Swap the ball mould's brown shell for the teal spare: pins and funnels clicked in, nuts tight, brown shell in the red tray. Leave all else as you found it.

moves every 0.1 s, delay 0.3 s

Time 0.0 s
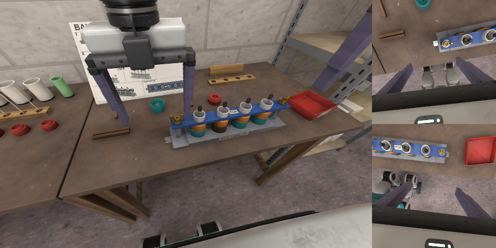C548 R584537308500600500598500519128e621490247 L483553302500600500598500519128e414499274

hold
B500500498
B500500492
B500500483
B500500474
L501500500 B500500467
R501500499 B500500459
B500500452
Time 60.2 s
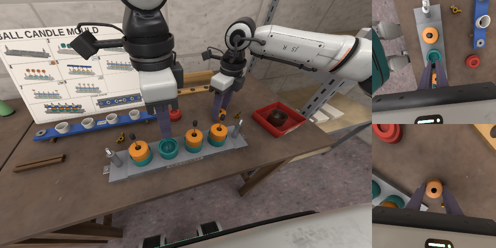C548 R532589340500600501570500572048e596527302 L486565299501600500473500596010e421482265

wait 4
L500501499
L500503499500500501540
L500503500500500501540
L499504500499500500540
L499503500499500500540
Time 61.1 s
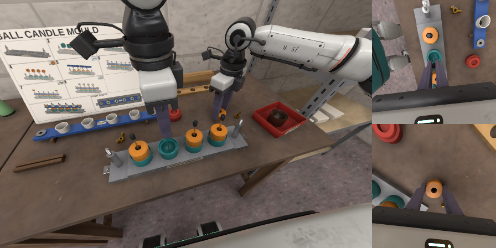C548 R532589340500600501570500572048e596527302 L487565299500600500473500596010e421482265

L500500500500500500500
hold
R500499500 L500498500
R499490500 L498489501
R497478498500499500500e497488500 L495478502
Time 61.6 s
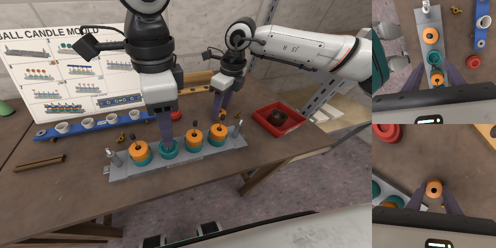C548 R532589340500600501570500572048e596527302 L486566299500600500473500596058e421483265

R491466492500497500500e493481501 L485474506
R484460485500495500500 L475476511
R476460479500495500500 L463487517
R471464474499495500500 L454498521e473508493
R468469471499495499500 L450508522e473512494
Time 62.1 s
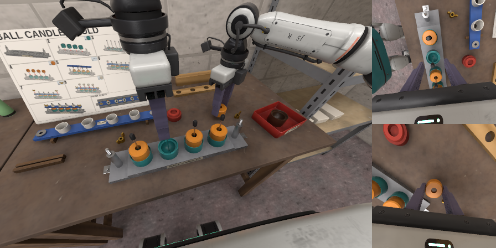C548 R530581339500600501568500573048e595523302 L483558300500600500473500596058e419481263

R467472469500495500500 L450514522e473515496
R465475468500494500500 L451519522e475516498
R464478467499494500500 L452521521
R463481466499495500500 L453523521
R464484466499495501500 L454525521
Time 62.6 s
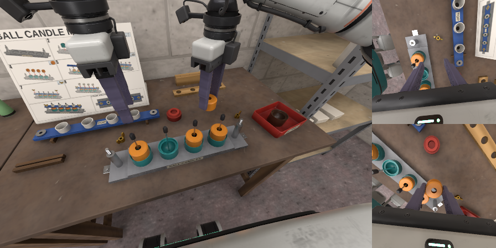C548 R515561325500600501561499579048e584512304 L459558311500600500473500596058e405486260

R464488466499495501500e468485498 L456526520
R466493469500496500500 L459525518
R474501476500497500500 L468520514e492511501
R483509485500497501500 L478514510
R493521493 L490506506
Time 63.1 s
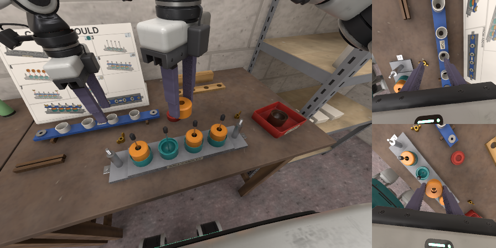C548 R495552306500600500553500585048e567504305 L434571323500600499473501596058e394497260

R498532498 L497502502
R500541501 L500500500
R500544501
R500536500
R501525500
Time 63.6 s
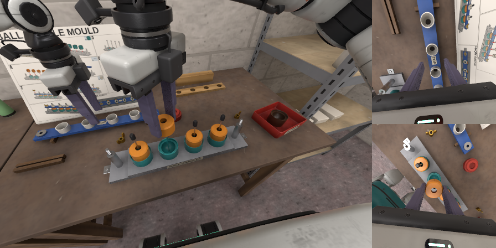C548 R486560299500600501549499587048e560506306 L424577327500600500473500596058e391501261

R500516500e502504501
R500511500500500500518
R500505500
R500503500
R500501500
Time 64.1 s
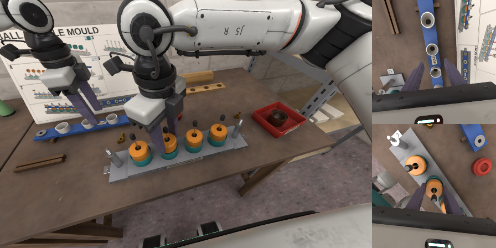C548 R486577299500600501549500587048e561514309 L424577327500600500473500596058e391501260

hold
hold
hold
hold
hold
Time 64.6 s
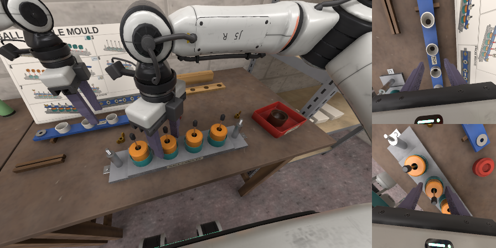C548 R486579299500600501549500587066e561514309 L424577327500600500473500596058e391501260

L500511500
L500522500
L500527500
L500524500
L500517500
L500510500500500500460
L500506500500500500460e501499501
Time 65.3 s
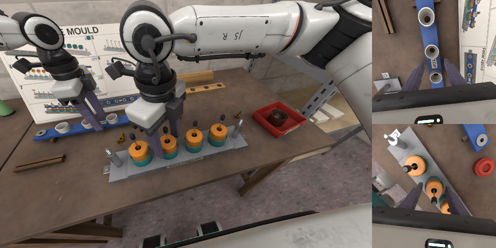C548 R486579299500600501549500587066e561514309 L424586327500600500473500596058e390504262

L500504500500500500460
L500501501500500500460
L500500500500500500490
L500500500500500500490
L500500500500500500490
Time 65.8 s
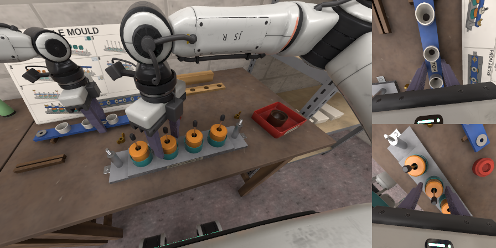C548 R486579299500600501549500587066e561514309 L424591327500600499473500596040e390506263

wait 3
R500490500 L500495500
R501477500500500500492 L500489500
R503463501500502500500 L501478501
R507455503500504500500 L502471500
R516454507500505500500 L505468499
R525458511500506500500 L510468497
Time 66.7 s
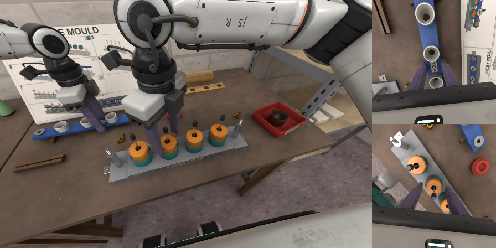C548 R487572299500600501549500587066e561512308 L424588327500600499473501596040e390505262

R535467516499506500500 L516471494e507485496
R541477519500505499500 L521475492e509485497
R545486521500505499500e539493488 L525478491e510487498
R547492521500506499500e542493484 L527480491e510488500
R548497522500506500500e540502486 L528482490e510488500
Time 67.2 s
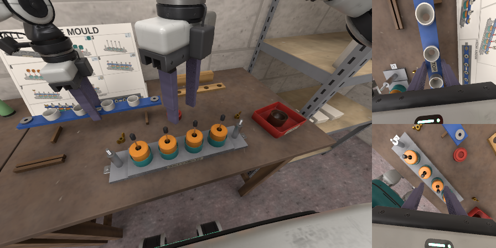C548 R500551305499600500558500581058e570504304 L429572326500600500473500596040e392499260

R548501522500506500500e537510488 L529485490e511489500
R548505522500506499500e534513488 L529487490e512490501
R548508522500505499500e531514488 L530487489e513490502
R548510522501505499500e530515487 L530488489e513490502
R547511522501506499500e527515486 L530490489e514490502
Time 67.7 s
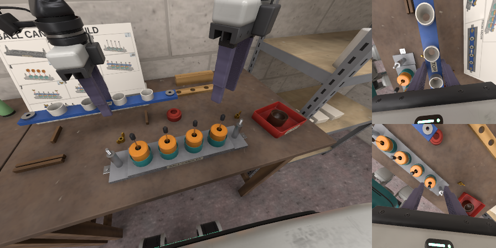C548 R525548317499600500567501575058e592504297 L444563320499600500473500596040e398492260

R545513521500506499500e524514487 L531490489e515491502
R542513519500505499500 L531491489e516492503
R532510515501504499500 L531492489e517492503
R521507510 L531493489e518492503
R510504504500501500500 L531493489e518493503
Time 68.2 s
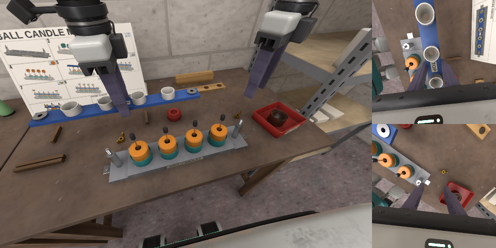C548 R551554328500600500574500567058e608513290 L460558314499600500473500596040e406487262

R504501501500501500500 L532494489e519493503
L532496489e520494503
L531497489e520495503
R499500500 L531498488e520495503
L531500489e520496503
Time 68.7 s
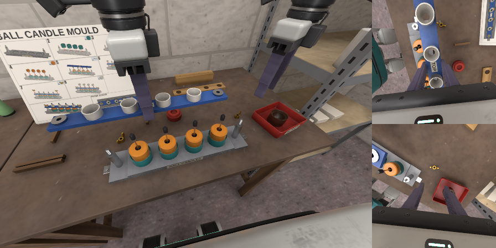C548 R559557332500600500576500565058e613516287 L478555308499600500473500596040e416483264

L527503491e518498503
L520506493e514500502
L512509496
L505512498
L501517499
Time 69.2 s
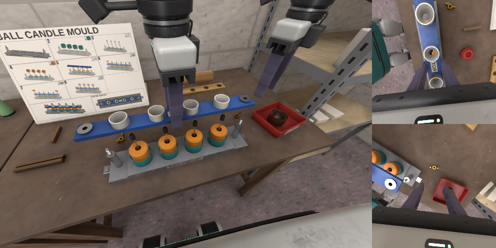C548 R559557332500600500576500565058e613516287 L493556302499600500473500596040e428481266

L500521499
L500519500
L500513500
L500506500
hold
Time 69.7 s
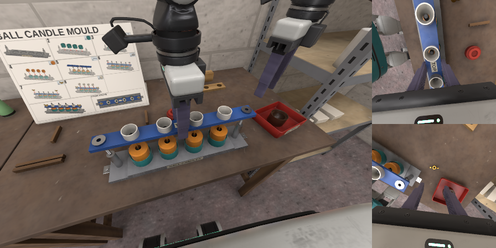C548 R559556332500600500576500565058e613516287 L496566301500600499473500596040e430483268

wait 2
L499500500
L500502500
L500504500
L500505500
L500506500
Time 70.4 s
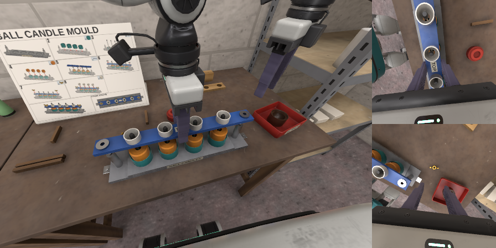C548 R559556332500600500576500565058e613516287 L496569302500600500473500596040e430484269

L500506500e502499500
L500506499e502498499
L500506499e502499500
L500506500e502500500
L500505500e502500500
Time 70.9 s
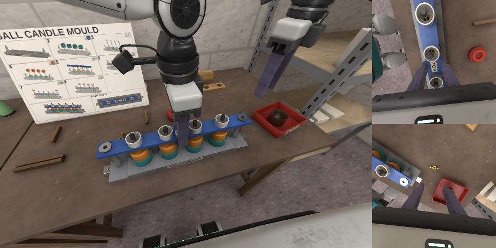C548 R559557332500600500576500565058e613516287 L496573302500600499473500596040e431485270

L500503500
L500501500
L500500500
hold
hold
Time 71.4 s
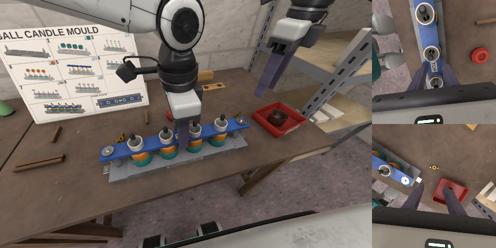C548 R559557332500600500576500565058e613516287 L496576302500600500473500596040e432485270

L500499500
hold
hold
hold
L500500500500500500518
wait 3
R499503501 L500497500
R497511503 L500488500
R493521506 L499477500500501500500
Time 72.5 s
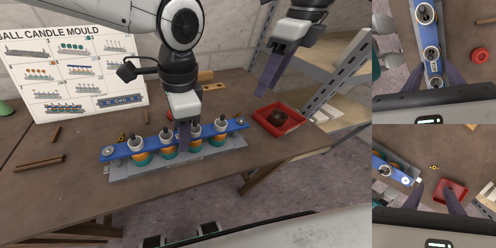C548 R559557332500600500576500565058e613516287 L496576302500600500473500596058e432486270

R489532510 L497467500500503500500
R487538512 L491463502500505500500
R486540513 L481466504500508500500
R487536511500499500500 L470474506500509500500e476496490
R491527508 L459484508500510500500e469500490
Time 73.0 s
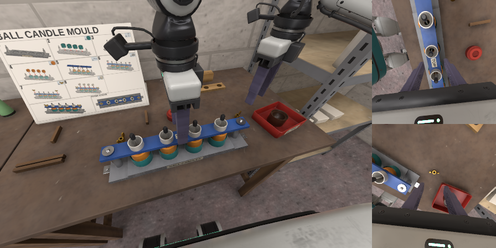C548 R555568335500600500576500565058e612519289 L495565302500600500476500597058e430483268

R494516505 L453494509500511500500e465506491
R497507503 L451502510499511500500e464511492
L451509510499510501500
L453516509500510501500
L455522509500511501500
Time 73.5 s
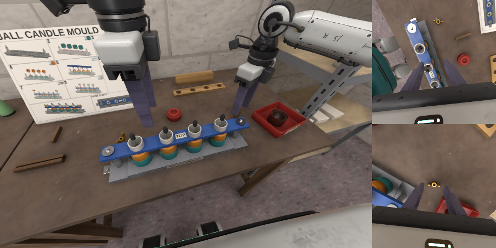C548 R550582340500600500575500566058e608524293 L475555306501600500495500600058e415483263

L459528509500511500500
L466534507500511500500e478518497
L476539505500510501500
L485538503500508501500
L493530501
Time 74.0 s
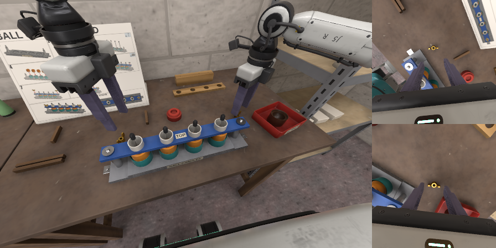C548 R550582340500600500576500566058e608524293 L450567311501600500515500599058e397493260

L499519500501501500500
L501508500
L500502500500500500500
hold
hold
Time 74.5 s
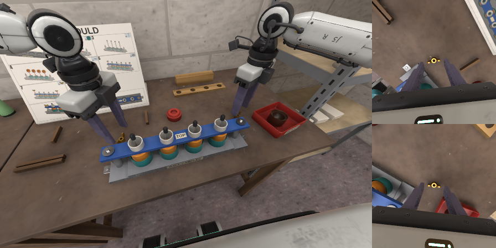C548 R550583340500600500576500566058e608524293 L445582312500600500525500597058e392501261

R500507500500499500500 L500505500500497500500
R501514500500497500500 L499511500500495500500
R501516500 L499515500500496500500
R500513499 L500514500
R500510499 L500511500500499500500
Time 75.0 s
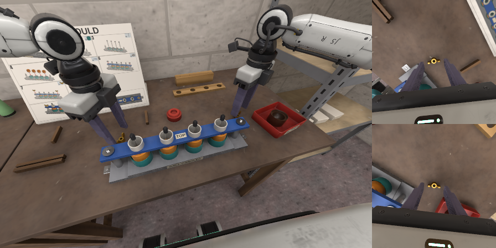C548 R550585340500600500575500566058e608525293 L445584312500600500522500598058e392501261

R500507500501500500460 L500508500500499500460
R500504501501500500460 L500505500500500500460e503498501
R500502500500500500460 L500503500500500500460e502498500
L500500501500500500460
L500500500500500500490
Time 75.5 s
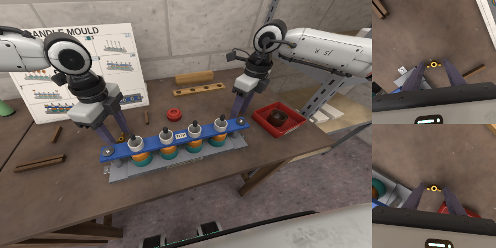C548 R550590340500600501574499568058e609527293 L445590312500600500519500598056e391504263

R500500500500500500460 L500500500500500500490
R500500500500500500490 L500500500500500500490
R500500500500500500490
R500500500500500500490
hold
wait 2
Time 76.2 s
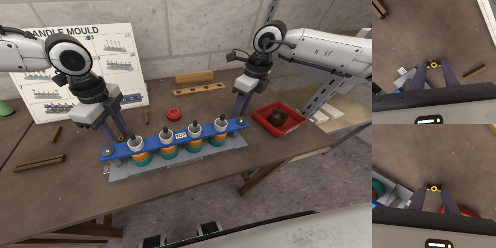C548 R550590340500600500574500567040e609527293 L445590312500600500519500598040e392503263

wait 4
R500489500e500493499 L500489500
R500475499e499487499 L500476499500502500500
R498461494500497500500 L502463496500509500500
R495454487500495500500 L503456490500516500500
R490456476500495500500 L506457480500519500500
R487463465499495500500 L508463470500519500500
R484475457499494500500 L510473463499518500500e495488482
